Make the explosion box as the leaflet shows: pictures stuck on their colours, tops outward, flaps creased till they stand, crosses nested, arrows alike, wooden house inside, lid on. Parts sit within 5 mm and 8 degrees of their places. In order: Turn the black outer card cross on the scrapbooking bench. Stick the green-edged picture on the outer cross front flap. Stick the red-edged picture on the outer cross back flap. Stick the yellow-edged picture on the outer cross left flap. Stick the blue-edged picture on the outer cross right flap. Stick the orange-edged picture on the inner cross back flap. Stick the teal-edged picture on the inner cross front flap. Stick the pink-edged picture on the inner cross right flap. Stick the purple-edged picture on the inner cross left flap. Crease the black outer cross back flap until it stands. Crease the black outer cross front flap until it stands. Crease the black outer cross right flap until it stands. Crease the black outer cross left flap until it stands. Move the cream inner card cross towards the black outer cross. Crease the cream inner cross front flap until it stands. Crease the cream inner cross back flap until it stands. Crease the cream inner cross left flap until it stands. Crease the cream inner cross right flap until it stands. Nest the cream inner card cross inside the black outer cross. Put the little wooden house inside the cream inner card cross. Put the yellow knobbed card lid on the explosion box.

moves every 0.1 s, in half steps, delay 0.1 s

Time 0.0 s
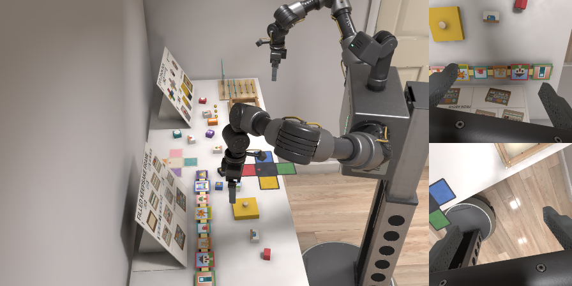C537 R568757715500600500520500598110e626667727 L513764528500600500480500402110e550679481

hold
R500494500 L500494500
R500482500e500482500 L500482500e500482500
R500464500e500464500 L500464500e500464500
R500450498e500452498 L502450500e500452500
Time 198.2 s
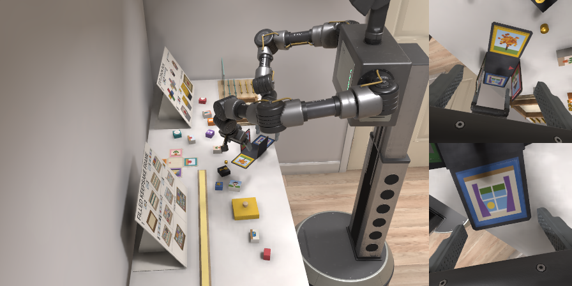C537 R560833694501600501420500560096e560732746 L523803641531586542420500560096e546721573

hold
hold
hold
hold
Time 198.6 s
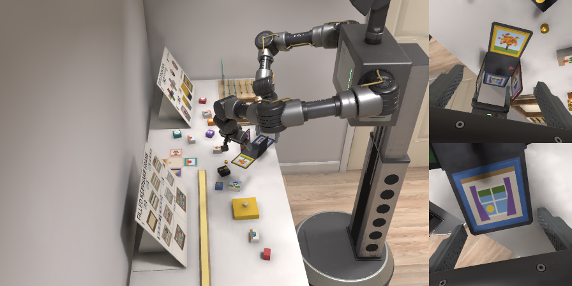C537 R560835694500600501420499560096e561733746 L524803641531586542420500560096e546721573

hold
R500502500498500498481
hold
hold
hold
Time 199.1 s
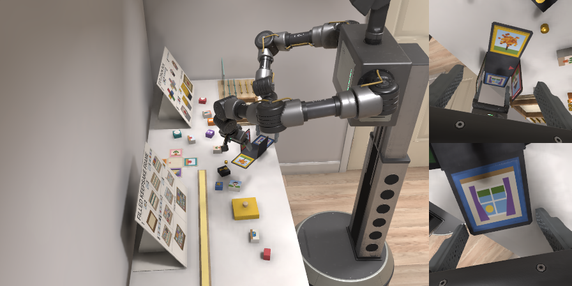C537 R560835694500600500420500560087e561733746 L524803641531586542420500560096e546721573

hold
hold
R496494500508500492500
R496486500518500485490
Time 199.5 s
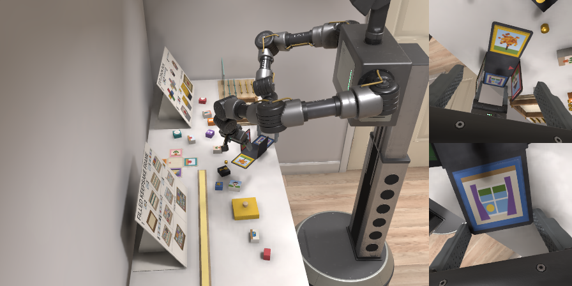C537 R560835694500600500420500559084e561733746 L524803641531586542420500560096e546721573

R496478498525500481500
R498476496527500479500
R498476494529500479500e467474407
R498476496529500479500e469466401
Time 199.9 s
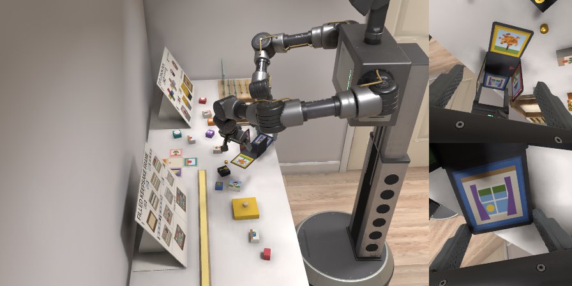C537 R560831694512598515420501559084e555730734 L523803641531586542420500560096e546721573

R496476494529500479500e475466395
R494476494529500477500e483474392
R494476490529500477500e491482388
R494480490527500481500e499490394
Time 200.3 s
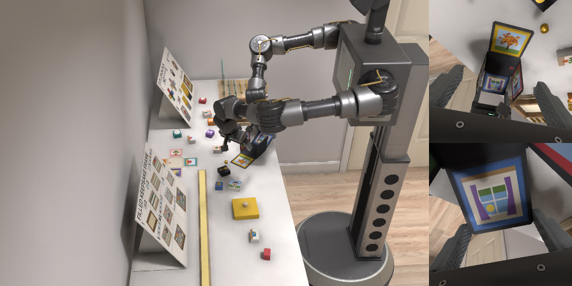C537 R559826693527590535420501560084e550724713 L523803641531586542420500560096e546721573

R496486492518500489500e502496430
hold
hold
hold
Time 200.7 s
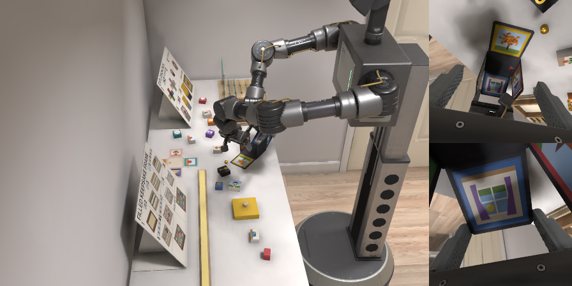C537 R558823691534582546420500560084e550723698 L523803641531585542420500560096e546721573

hold
hold
hold
R500500500500500500511
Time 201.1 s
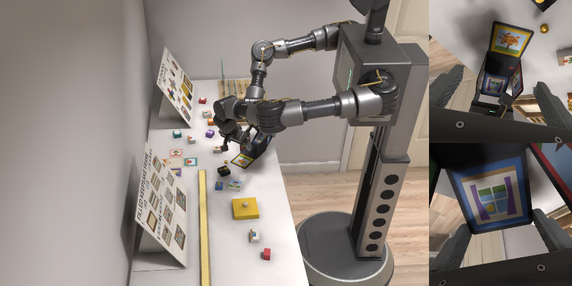C537 R558823691534582546420500560084e550723698 L523803641531586542420500560096e546721573

hold
hold
hold
L502500502
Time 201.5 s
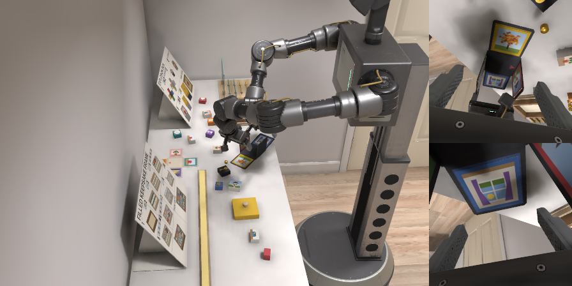C537 R558823692534582546420500560095e550723698 L523803641531586542420500560096e546721573

R502498504494500504500e497484520 L513502518
R506496510486500510500e493472552 L525504539
R511494518477500519500e492466586 L540508565
R515492520469500523500e499466614 L550512585
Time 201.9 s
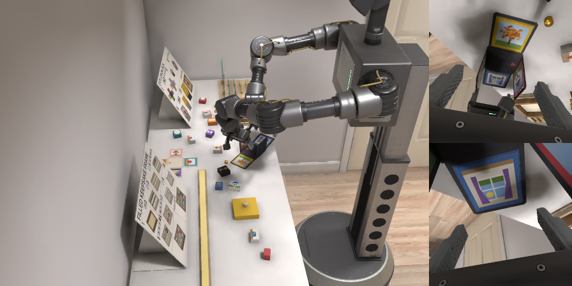C537 R559823692530586541420500560095e549720703 L526804646531586542420500560096e546722575

R515488522463500527500e510466634 L555512591
R517486522459500529500e524482647 L550512581
R515486518461500527500 L538514559500498500500
R514488516469500523500 L525514537
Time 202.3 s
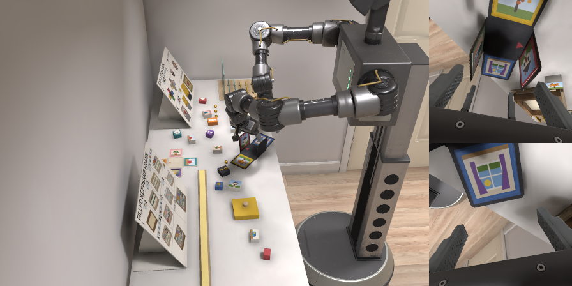C537 R562821697512598516420500559095e551714729 L537806663531586541420500560096e547726584

R510490512476500517500 L511508518500500500500
R506492506484500510500
R502496502492500506500 L500500498
hold
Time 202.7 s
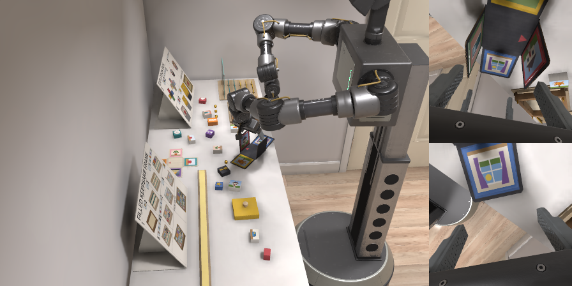C537 R563819699501600501420500559095e557714747 L539808667531586541420500560096e548728588

hold
hold
hold
R500518500500502498460 L498504496
R498536498500502498460 L494508494
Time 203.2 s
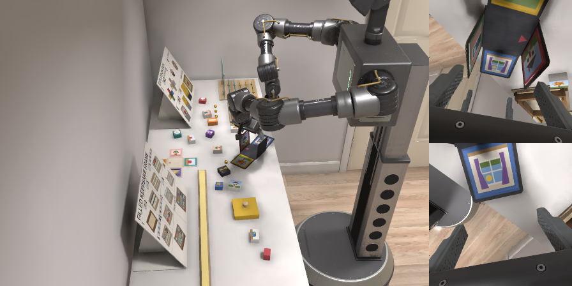C537 R563819699500600500420500559095e558714749 L539808667531586541420500560096e548728588

R498552498500502500460 L492512492500502500500
R496558496e512562504 L492510494
R498556498500502500460 L496506496
R500542500500500500460
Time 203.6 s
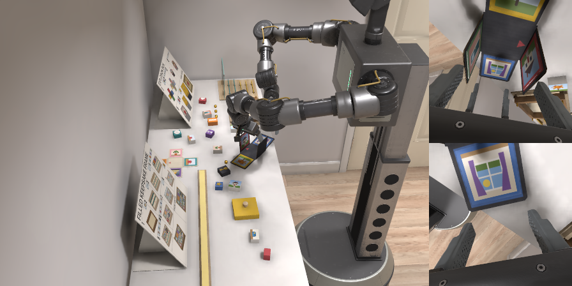C537 R563828698501600500420500560065e559723748 L538810665531586541420500560096e548729588

R500522500498500502467
L500500498
R496500494
R492498488500500500500 L500502500
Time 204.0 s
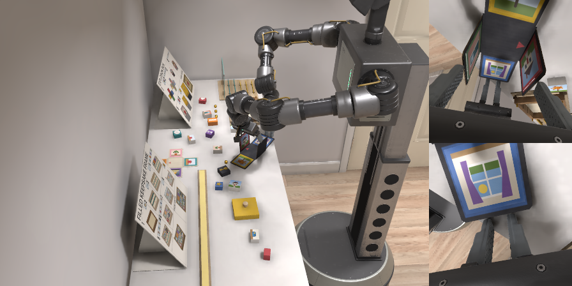C537 R563834699501600500421501561020e560728748 L538810665531586541420500560096e548729588

R492498488 L500508500
R496494492 L500512500
R494472490 L500510500
R488450484
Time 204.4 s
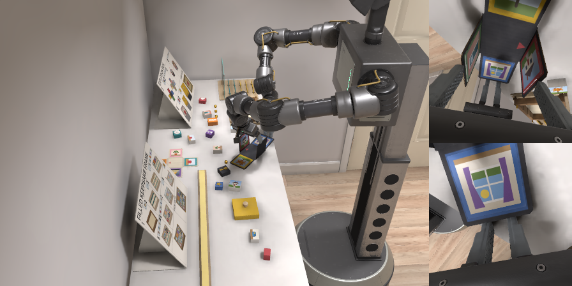C537 R562834697501600500421501561020e559728747 L537811665531586541420500560096e549729589

R481442475
R475446467
R463456453494500506500
R454468443486500510500e490476486
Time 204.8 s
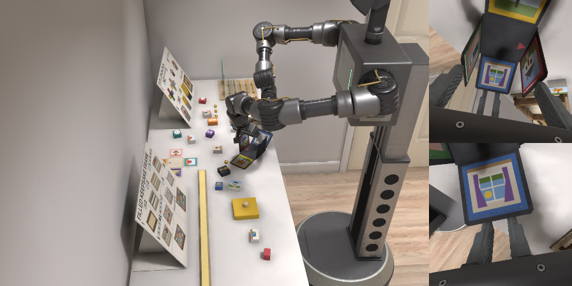C537 R559823693501600500420501561020e557721744 L537811665532586541420501560096e549729589

R452476439478500517500
R454480441473500521500
R456492443469500523500
R456510441469500523500
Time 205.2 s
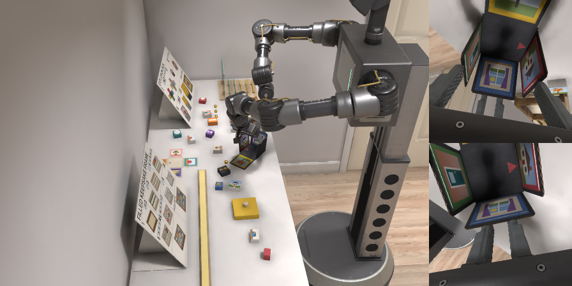C537 R549817680490599486420500561020e556718743 L537811665532586541420500560096e549730589

R456528443469500523500
R461540449467500525500
R471542465469500525500
R481536479473500521500e543564537
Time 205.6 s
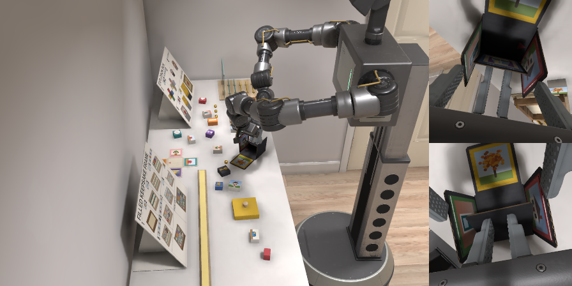C537 R542820670477592468420501560020e561730749 L537811665532586541420500560096e549730589

R490524490482500514500e527538519
R494514496e512520508
hold
hold
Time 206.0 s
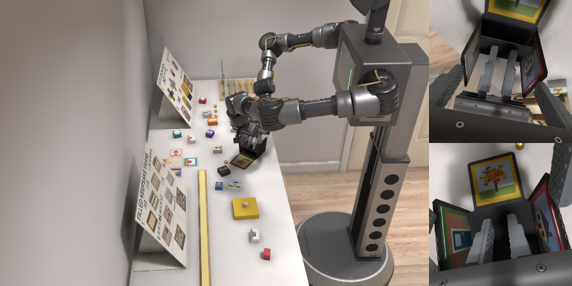C537 R538827666466582454420500560020e567739753 L537811665532586541420501560096e549730589

hold
hold
R500502500
hold
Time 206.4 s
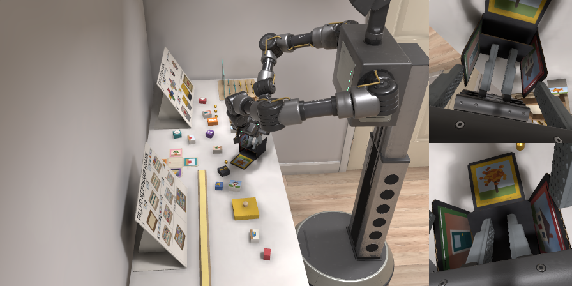C537 R538827665466582454420500560020e567739754 L537811665532586541420501560096e549730589

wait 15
R498500500
hold
hold
hold
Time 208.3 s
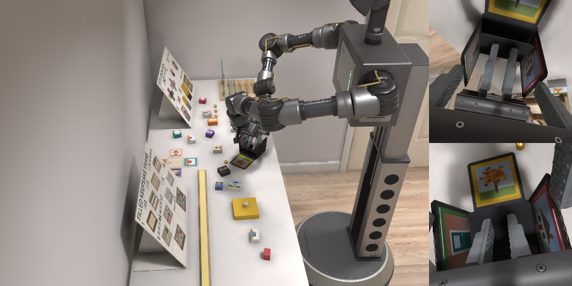C537 R538827665466582454420500560020e567739754 L537811665532586541420501560096e549730589

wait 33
R498498500
R502486502
R506470508
R513452518
R519440525
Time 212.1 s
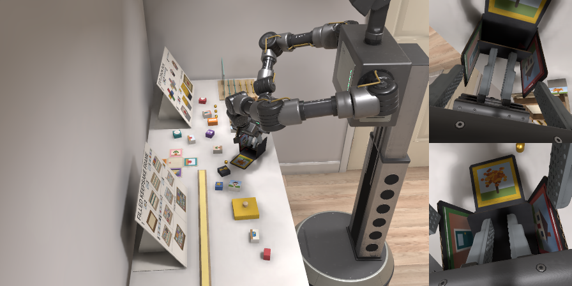C537 R538824666466582454420500560020e567738755 L537811665532586541420501560096e549730589

R517436524e505450532
R513442520
R506468510
R502494502
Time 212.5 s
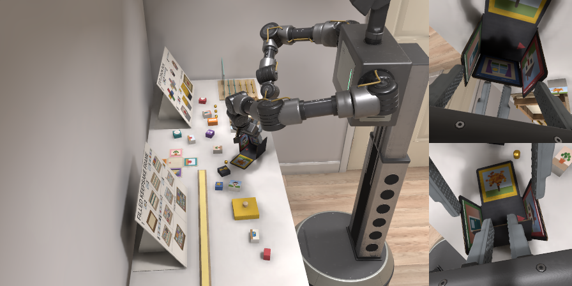C537 R542812671465582454420500560020e568728761 L537811665532586541420501560096e549729589

R502508504
R506510510
R515508522
R521504529
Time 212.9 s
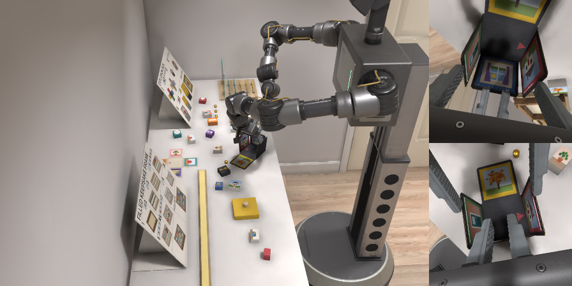C537 R543812672466582454420500560020e569728763 L537811665532585541420501560096e549730589

R519500521
R508498512 L500504500
R502486502 L500492500
R498474500 L500480500
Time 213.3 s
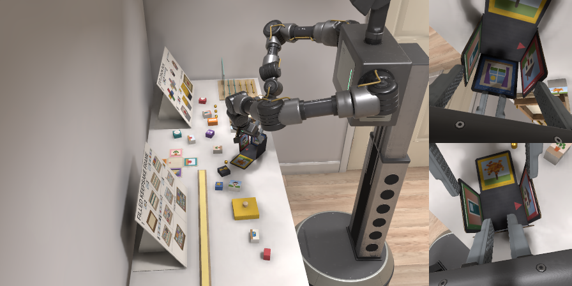C537 R546812676466582454420500560020e573729767 L537811665532586541420501560096e549729589

R498478498 L500480500
hold
R502498498
hold
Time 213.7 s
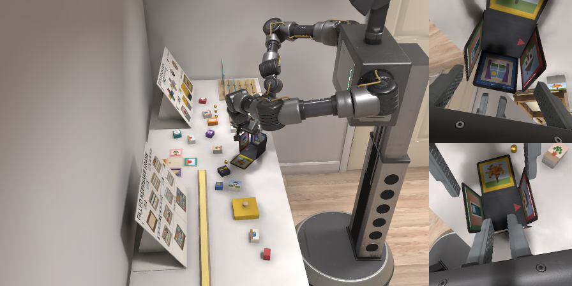C537 R546808676466582454420500560020e572726767 L537809665531586541420500560096e548728588

hold
R516494486502492500540 L507494480496498500500
R535488467504482498540e475486475 L515488458490494502500
R558486442506470498540e459482451 L526490423484488504500
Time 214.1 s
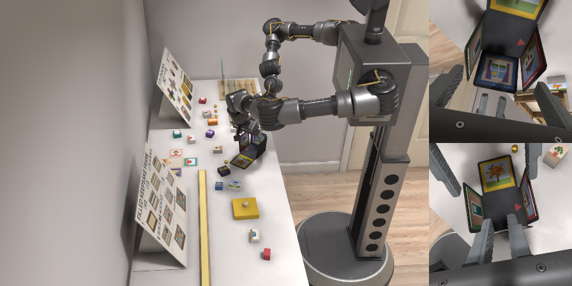C537 R546808676466582454420500560020e572726767 L538809665531586541420500560096e548728586

R576484426508460498540e450484431 L537498395478484507500
R582484422508456498540 L542502375476480509500
R576486428506458498540 L544504369474480509500e509486396
R560490444504468496528 L548504365472478509500
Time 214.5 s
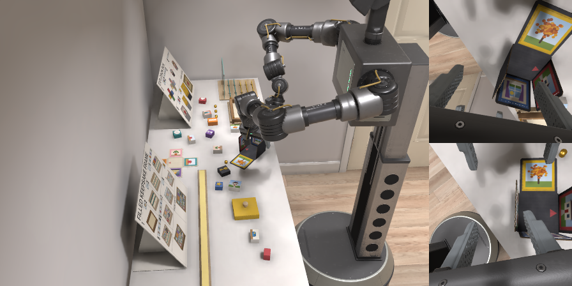C537 R561805662480585451407499536068e563723755 L545807645523592531414504550096e548727568

R541492465502478498500 L548502365472478511500
R521494481 L546504365472478513500e516468422
R508498494500496500500 L546504365474478513500e516458432
L543502377476478513500e514456444
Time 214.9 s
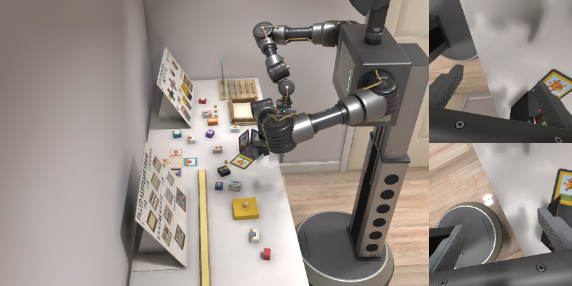C537 R570803653490586450402500520096e557722745 L554808616511598515406505535096e551723548

L537502393480480511500e515464452
L528502419484486506500e511476466
L520500443488492504500e507486478
L509500472494496502500
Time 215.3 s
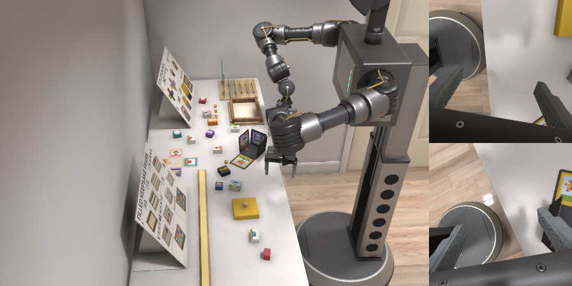C537 R570803653490586450402500519096e557722745 L562808596502600504402501522096e554715537

hold
L500500498
hold
hold
B502500495
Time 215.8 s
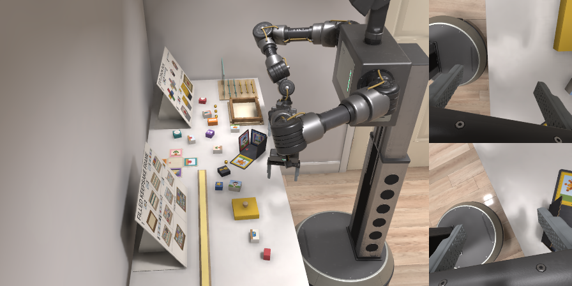C537 R570803653490586450402500519096e557722745 L564808590501600500402500519096e555715536

B509500481
L498502502 B518499463
L494502506 B525499449
R495504506498500498500 B528499445
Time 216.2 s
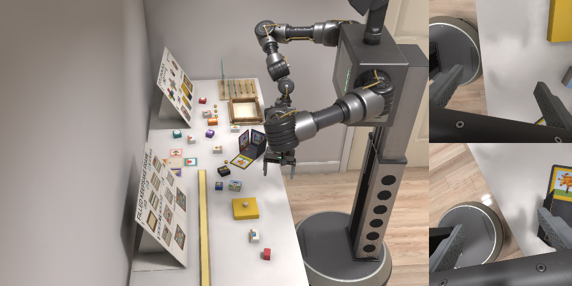C537 R568802658487586451403499525096e559722751 L558808595500600501403500525096e545715542

B527499446
B522499455
B514500471
B506500487
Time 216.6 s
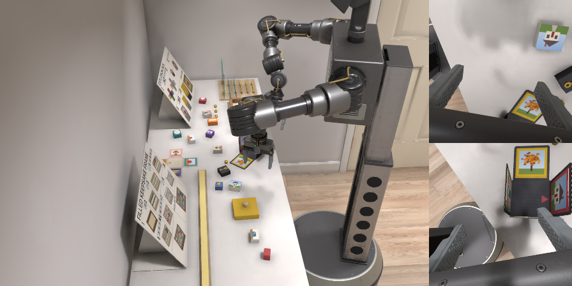C537 R559803675480586452408501540096e567722767 L539809615501600500408501539096e520715563

B507500484
L503500495 B514499468
B521499452
B524499446
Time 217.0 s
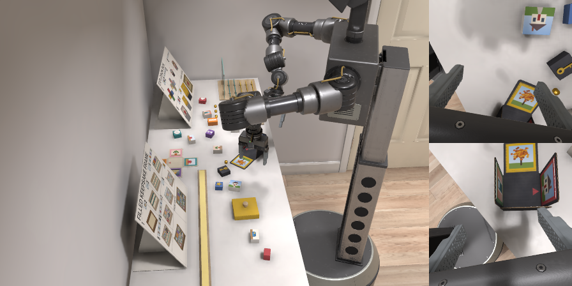C537 R559802680476586455411500546096e571722773 L535808621500600501411500546096e510715572

R496502508 L496502508 B523499447
B518499457
L506496495 B511499474
L505496493501500502500
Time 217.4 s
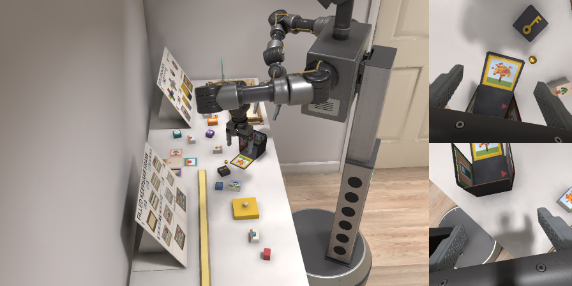C537 R555803696471586457418501558096e583722785 L523809641501600500418501557096e492715596

R501498493 L501498493
L500500496
hold
hold
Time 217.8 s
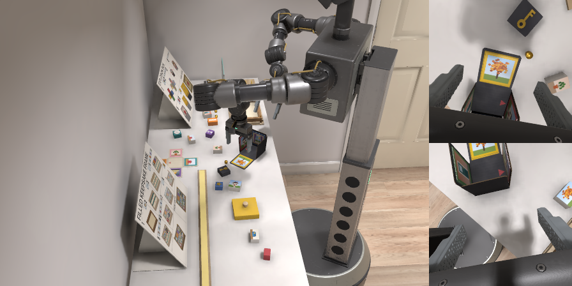C537 R556803697469586459420500560096e584722786 L522808644500600500420500560096e491715599

hold
hold
hold
hold
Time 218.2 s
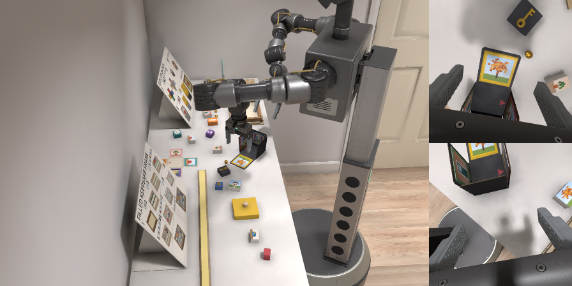C537 R555803698469586459420500560096e584722786 L522808644500600500420500560096e491715599

hold
R506500503 L505500504
R511500508 L508500507500502500500
L508500507
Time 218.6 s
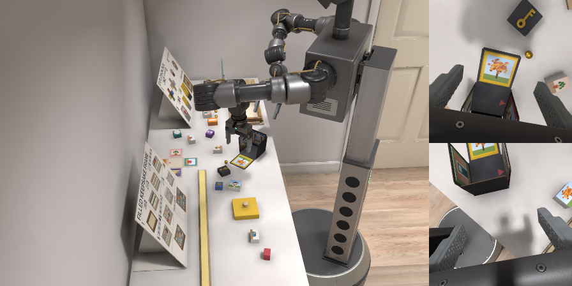C537 R556803698469586459420500560096e584722786 L522808644500600500420500560096e491715599

R504500503
hold
hold
hold
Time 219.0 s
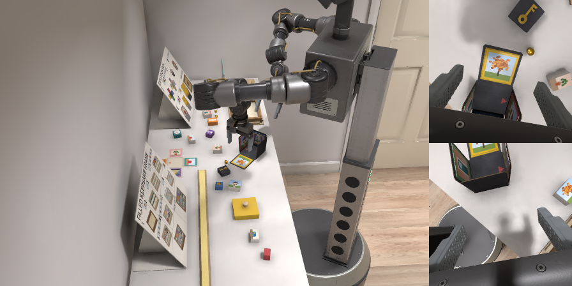C537 R557803699469586459420500560096e585722787 L523808645500600500420500560096e491715600

hold
L497522499
L496548500
L495568498
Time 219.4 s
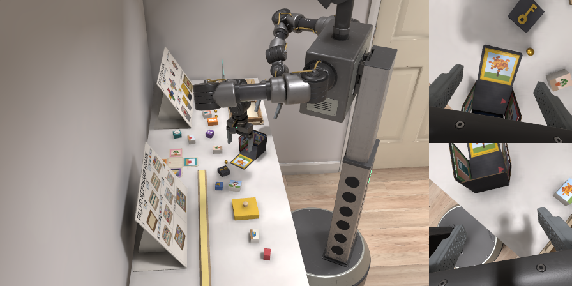C537 R557803699469586459420500560096e585722787 L523810645500600500420500560096e491716600

R499500498 L497572499
L499570498
L500564500501500502500
L500556500
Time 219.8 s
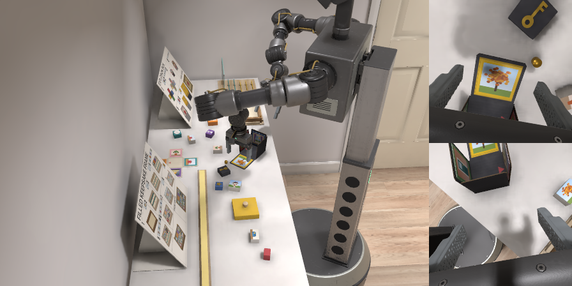C537 R557803699469586459420500560096e585722787 L522824645501600500420501560096e493728600

L500546500e508528503
L500530500
L500516500
hold
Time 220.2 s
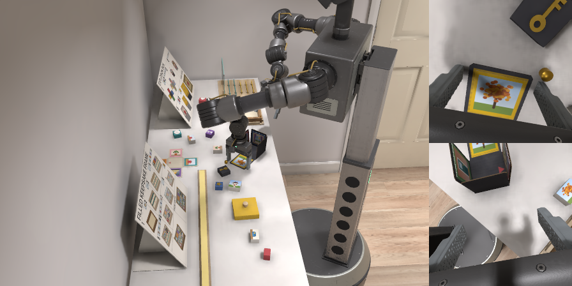C537 R557803699469586459420500560096e585722787 L522834645500600500420500560096e494734600

L500502500500500500481
hold
hold
L500502500
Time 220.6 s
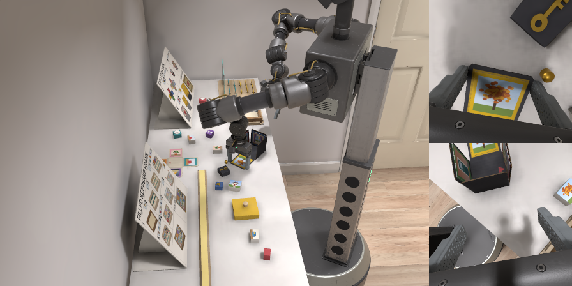C537 R557803699469586459420500560096e585722787 L522835645500600500420500561084e494734600

hold
hold
L502494499492500506490
L502486499482500514500
L502478504475500517500
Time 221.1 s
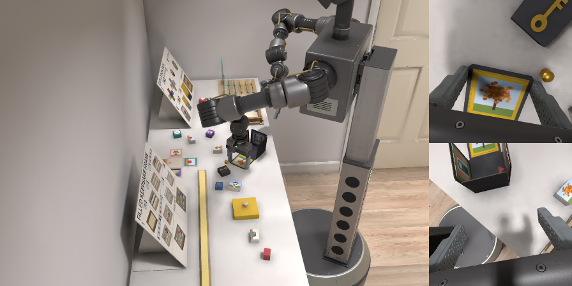C537 R557803698469586459420500560096e585722787 L522834645497600497420500560084e494734602

L503476505473500521500e514476623
L503476505469500523500e524470638
L502478504469500523500e537470641
L503478505469500523500e548474635
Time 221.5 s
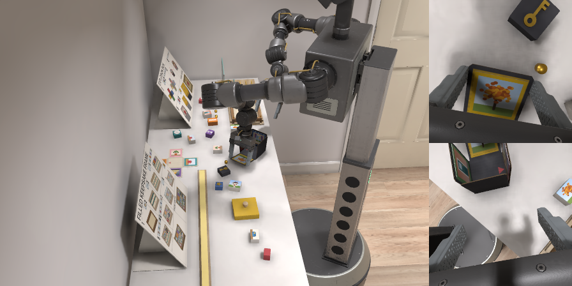C537 R557803699469586459420500560096e585722787 L523830646485597480420500561084e497730624

L503478505471500522500e555476624
L506478508471500522500e565484617
L506480508473500521500e566490601
L505486506482500514500
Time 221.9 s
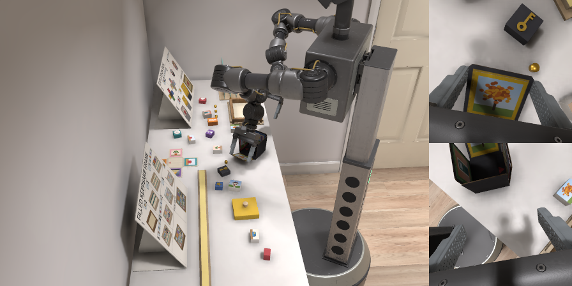C537 R557803699469586459420500560096e585722787 L524825647469586459420500560084e507725650

hold
L499500498498500501500
hold
L499500498
